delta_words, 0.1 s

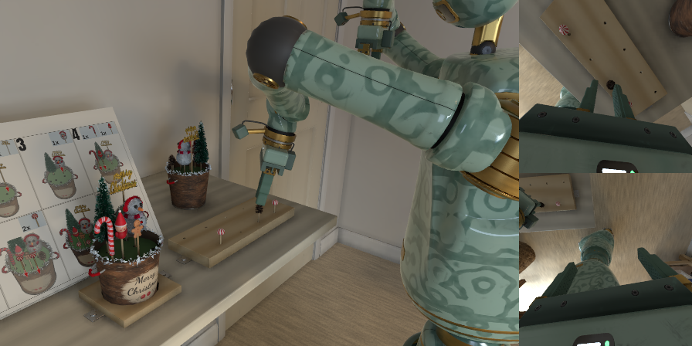R 255 118 990, 0 100 0, 45 0 90, 110. L 21 359 847, -22 98 -3, -1 3 100, 28. Camera 1289, 2 34 94, 100 -5 0

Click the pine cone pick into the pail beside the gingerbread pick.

R near 1 L right 4 down 10 away 12 ccw 1
